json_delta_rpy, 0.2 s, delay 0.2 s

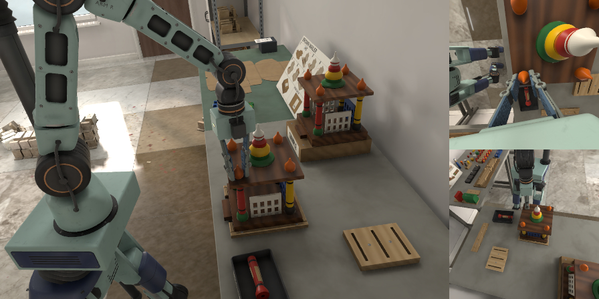R 388 156 211, 0 0 -100, 92 38 0, 27. Base. Camera 471 -564 765, -13 82 -55, 99 9 -10

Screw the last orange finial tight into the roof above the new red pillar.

{"arm": {"position": {"x": -0.5, "y": -0.1, "z": -0.1}, "rotation": {"roll": 0.1, "pitch": 0.7, "yaw": -25.7}, "grip": 0.15}}
